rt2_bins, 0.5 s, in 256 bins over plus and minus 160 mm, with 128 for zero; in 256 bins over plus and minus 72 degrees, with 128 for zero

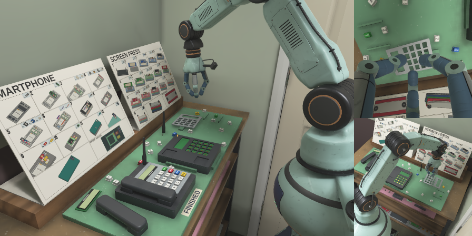R 418 -274 162, -14 3 -99, 72 69 -8, 23, tips 0 -20 147, 17 9 147, -17 9 147. Base. Camera 159 755 526, 29 -86 -41, -95 -32 2

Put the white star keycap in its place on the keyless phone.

0 126 54 110 127 120 124 212 128 128 128 128 128 128 128 128 128 128 128 128
